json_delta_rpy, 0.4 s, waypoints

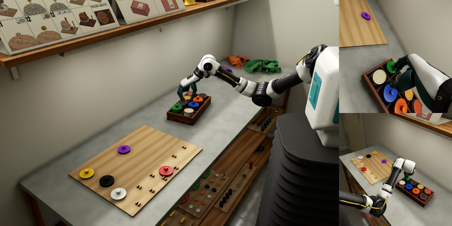R 569 -392 128, 0 0 -100, 98 21 0, 28, tips 15 25 124, 24 68 125, 6 68 125, -10 41 65, -21 39 59. Base. Camera 382 919 792, 19 -85 -50, -98 -21 -1

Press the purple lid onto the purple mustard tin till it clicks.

{"arm": {"position": {"x": -1.4, "y": -1.3, "z": 0.4}, "rotation": {"roll": 0.0, "pitch": -0.1, "yaw": 0.0}, "thumb": {"thumb_x": -0.7, "thumb_y": -0.7, "thumb_z": 0.1}, "index": {"index_x": 0.0, "index_y": -0.2, "index_z": 0.1}, "middle": {"middle_x": 0.0, "middle_y": -0.1, "middle_z": 0.0}, "ring": {"ring_x": -0.1, "ring_y": -0.1, "ring_z": -0.2}, "little": {"little_x": 0.6, "little_y": 0.3, "little_z": -1.0}}, "base": {"forward": 2.3, "left": 1.0, "turn_left": 0.5}}
